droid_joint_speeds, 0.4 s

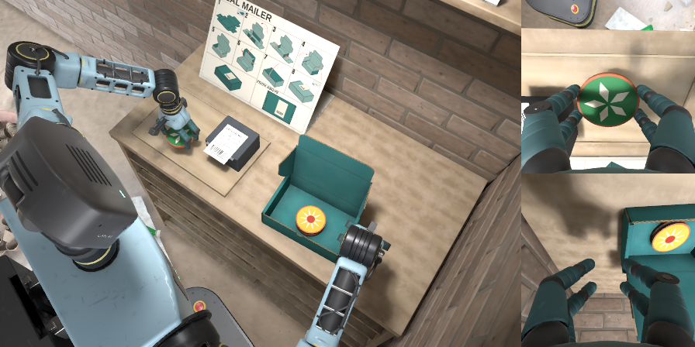R joints 17 20 -21 105 23 -87 -82, 530 -171 953, 41 13 -90, -31 95 0, 33, tips 19 -25 131, 19 25 131, -19 25 131, -19 -25 131. L joints 39 82 -72 105 73 -60 -47, 367 414 877, 1 0 -100, -28 96 0, 70, tips 19 43 131, 19 -43 131, -19 -43 131, -19 43 132. Torso joints 814. Base. Camera 117 -311 1989, 28 38 -88, 79 -61 -1

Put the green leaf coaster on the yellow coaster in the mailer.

[0.00, 0.00, 0.00, 0.00, 0.00, 0.00, 0.00, 0.70, 0.000, 0.000, 0.000, 0.000, 0.000, 0.000, 0.000, 0.000, 0.000, 0.000, 0.000, 0.000, 0.28, 0.19, 0.32, 0.42, 0.26, -0.56, 0.14, 0.50, 0.000, 0.000, 0.000, 0.000, 0.000, 0.000, 0.000, 0.000, 0.000, 0.000, 0.000, 0.000, 0.000, 0.000, 0.000, 0.000]
